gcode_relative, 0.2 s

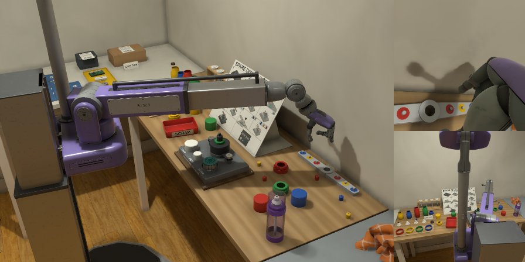R 844 -278 994, -1 -1 -100, 90 -44 -1, 36, tips 15 10 122, 15 85 123, 6 36 87, -9 32 78, -18 32 70. Base. Camera 44 -1498 1856, 22 84 -50, 96 -28 -5

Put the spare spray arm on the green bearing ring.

G91 G1 X15.9 Y-9.9 Z-39.6 A0.1 B-0.1 C9.7 S35.2
